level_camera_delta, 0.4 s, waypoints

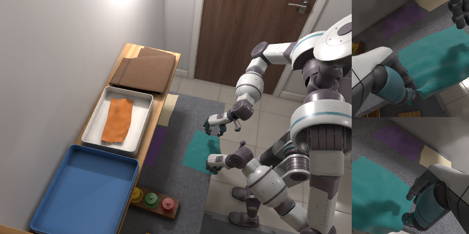R 272 1451 922, 2 100 -5, -95 3 30, 32, tips 21 32 153, 30 84 155, 6 85 154. L 272 1489 724, 11 99 5, 97 -10 -23, 0, tips 19 -48 153, 29 -63 155, 5 -62 154. Base. Camera 1522, 3 82 58, 100 -4 0

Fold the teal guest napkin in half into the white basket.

R459530507503507505499t500500500i500500500m500500500 L500500500t506468486i500523490m501509495 B500500500
